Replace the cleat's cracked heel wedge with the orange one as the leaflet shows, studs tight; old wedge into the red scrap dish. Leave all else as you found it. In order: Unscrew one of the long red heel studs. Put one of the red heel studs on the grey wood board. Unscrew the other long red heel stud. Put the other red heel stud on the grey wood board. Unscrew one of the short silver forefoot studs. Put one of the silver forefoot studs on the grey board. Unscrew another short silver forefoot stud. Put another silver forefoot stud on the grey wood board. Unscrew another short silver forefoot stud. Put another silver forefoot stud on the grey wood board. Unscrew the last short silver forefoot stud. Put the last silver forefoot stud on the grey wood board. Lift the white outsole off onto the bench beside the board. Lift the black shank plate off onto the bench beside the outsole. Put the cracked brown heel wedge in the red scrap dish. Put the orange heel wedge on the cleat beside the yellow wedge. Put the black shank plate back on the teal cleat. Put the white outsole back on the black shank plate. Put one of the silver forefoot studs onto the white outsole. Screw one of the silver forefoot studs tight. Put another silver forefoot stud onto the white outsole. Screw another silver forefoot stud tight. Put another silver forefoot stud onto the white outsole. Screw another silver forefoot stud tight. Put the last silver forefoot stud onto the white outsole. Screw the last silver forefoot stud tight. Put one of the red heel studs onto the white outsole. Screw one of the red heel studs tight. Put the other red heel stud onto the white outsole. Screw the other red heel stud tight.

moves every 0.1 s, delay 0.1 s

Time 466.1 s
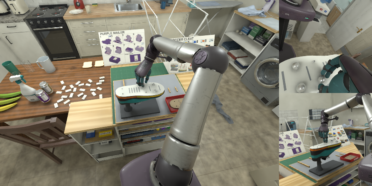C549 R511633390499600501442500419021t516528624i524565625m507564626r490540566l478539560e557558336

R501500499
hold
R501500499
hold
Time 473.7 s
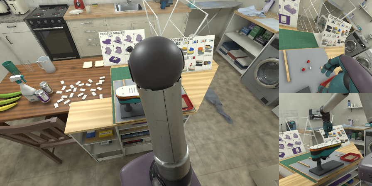C549 R523627406500600498550502586031t514524624i524570625m507569625r490540566l478539559e516534303

R513500514502453501500
R513501513502457501500
R513502513502458501500
R513504514502459501500
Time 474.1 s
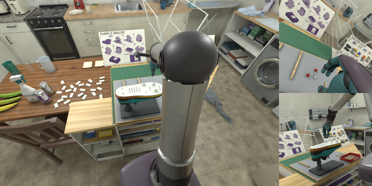C549 R526627410501600498507502600031t514524624i524570625m507569625r490540566l478539559e527533304

R513505515501458501500
R514509516501452501500
R516513518501446502500
R518520520501440503500
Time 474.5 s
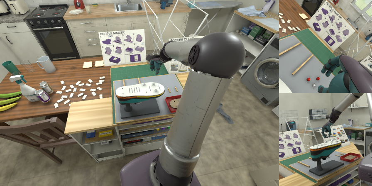C549 R530630415503600498458502591031t514524624i524570625m507569625r490540566l478539559e544537311

R519527522501438503500
R520542522501440503500
R520557522500445502500
R519570520500453502500
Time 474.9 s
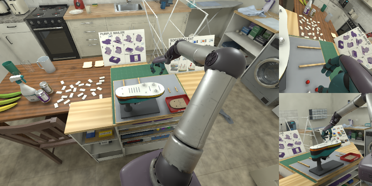C549 R535640422501600500410501545031t514524624i524570625m507569625r490540566l478539559e564554328

R516577518500460501500
R514575514500468500500
R511568511500474500500
R507554507500483500500
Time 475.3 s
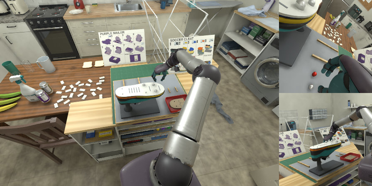C549 R541664428500600500400500501031t514524624i524570625m507569625r490540566l478539559e569582346

R503541503
R501524500
R500512499
hold
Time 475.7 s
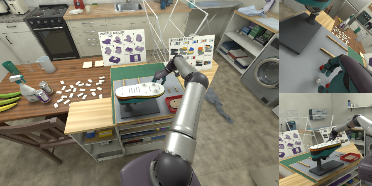C549 R542677430500600500400500490031t514524624i524570625m507569625r490540566l478539559e566598353

hold
hold
hold
R499507498i499499500m500499500
R498515497t501506499i499497499m500497499r500500499l500500499
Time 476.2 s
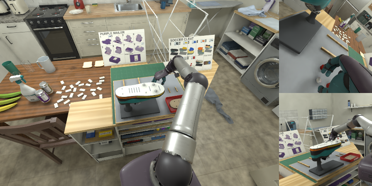C549 R542678430500600500400500490031t514524624i524570625m507569625r490540566l478539559e566598353

R498520496t501502500i500499500m500499500r499500500l501500500
R498518497t501507499i500496499m500497499r500500499l501500499
R499512498t500500501i500500501m500499500r500500501l500500501
Rt500498501m500501500
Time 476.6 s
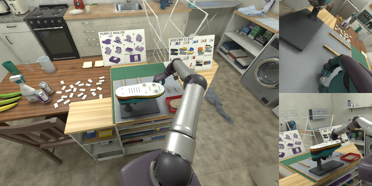C549 R542684429500600500400500490023t515529623i524567625m506567625r490540565l479539559e566600353

Rm500502501
Ri500501500
Rt500498500
hold
Rt500504500i500495500m500495500
hold
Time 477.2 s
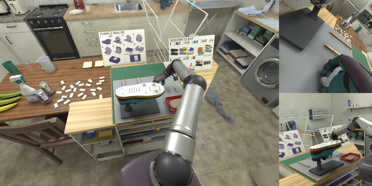C549 R542685429500600500400500490027t515526624i524568625m507568625r490540566l478539560e566601354

Ri500494500m500494500
Rt500504500i500493500m500494500
Rt500504500i500493499m500495500
Rt500504500i500492499m500494500
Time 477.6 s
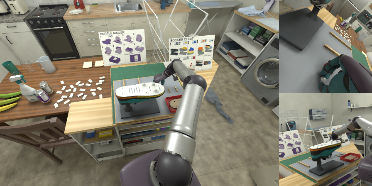C549 R541685429500600500400500490016t515531624i524563626m507561626r490540566l478539560e566601354

Rt500499500i500492499m500499499
Rt500501500i500499500m500498499
Rt500506498i499499499m499496498r500500499l501500499
Rt501511497i499498498m499495498r500500497l501500497
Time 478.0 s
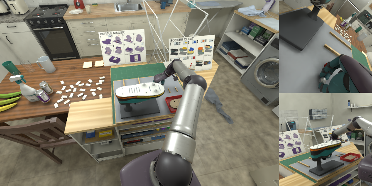C549 R541685429500600500400500490012t515531625i524557626m507560625r490540566l478539560e566601354

Rt501513496i499495498m499494498
Rr500500497
Rt501511497r500500497l501500497
hold
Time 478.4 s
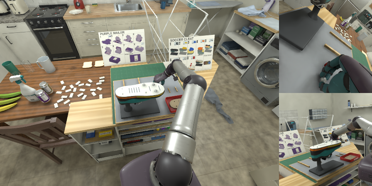C549 R542685429500600500400500490010t515533624i524557625m506559625r490540563l479539557e566601354

Rr500500497
Rr500500497l500500498
hold
Rr500501498l500500498
hold
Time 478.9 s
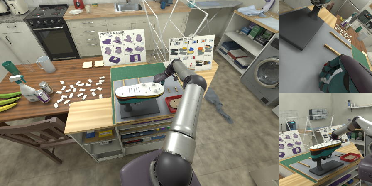C549 R542685429500600500400500490010t515533624i524557625m506559625r491540558l479539553e566601354

hold
R499496499t500511497r499501499l500501499
R499488499
R498475497500499500500
R498460494500498500500r500501499l500501499
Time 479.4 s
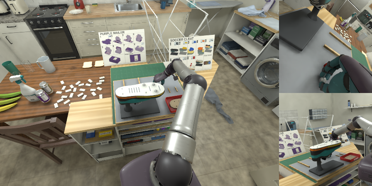C549 R541683429500600500400500490010t515533624i524557625m506559626r490541557l479540552e566601353

R495445489500496500500
R493431484500495500500
R490422479500493500500r500501499
R488416477500492500500
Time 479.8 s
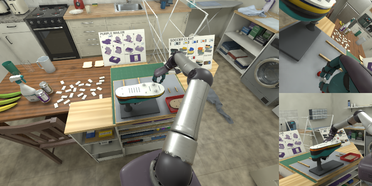C549 R540665426500600500401500486010t515533624i524557625m506559626r490542556l478541551e567590350

R487415474500491500500
R486416472500489500500
R481426462499483500500
R474443449499474500500
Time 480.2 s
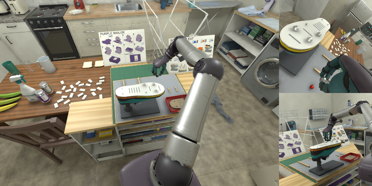C549 R535635417500600501404500473010t515533624i524557625m506559626r490543556l478541551e565569341

R468463436499465500500
R464481428499459500500
R464492425499457500500
R464498426499457500500e491475478
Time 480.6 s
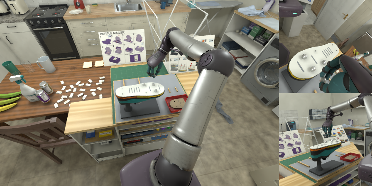C549 R524626395500600500423500436010t515533624i524557625m506559626r490543556l478541551e562557332

R468502434499460500500
R474507447499464500500
R483512464499471500500
R490516480499478501500
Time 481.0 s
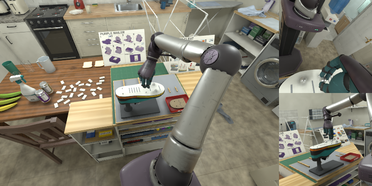C549 R516627379501600500452501413010t515533624i524557625m506559626r490543556l478541551e560552328

R496515491500486501500
R499510496
R500504498500497500500
hold
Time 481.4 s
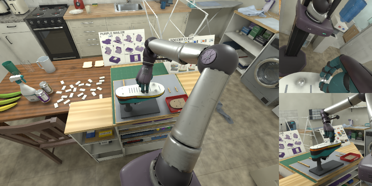C549 R514631375500600500466500406010t515533624i524557625m506559626r490543556l478541551e559552329

hold
hold
R501502499
R501503500
R501504500
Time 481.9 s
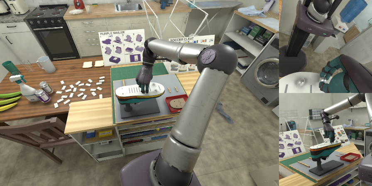C549 R514632375500600500466500406010t515533624i524557625m506559626r490543556l478541551e559553329

hold
R499501499
hold
R500500498
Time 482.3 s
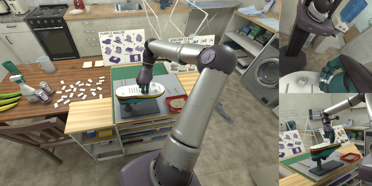C549 R514633376500600500466500406010t515534624i524557625m506559626r490543556l478541551e559553330

R501500498
R502500498
Rt500510497i498495498m501494497l500501500
R501500499
